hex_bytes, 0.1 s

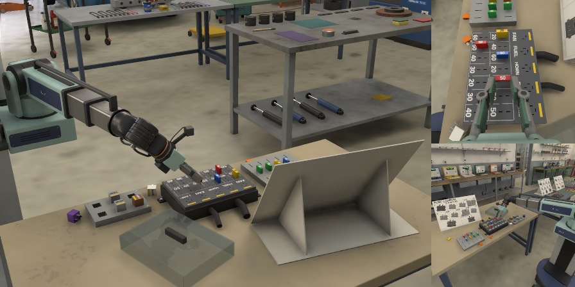R -78 718 1322, 59 74 32, 48 0 -88, 28. Base. Camera 812, -1 42 91, 100 2 0

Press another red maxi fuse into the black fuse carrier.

7FB800805800800800FEB800800800
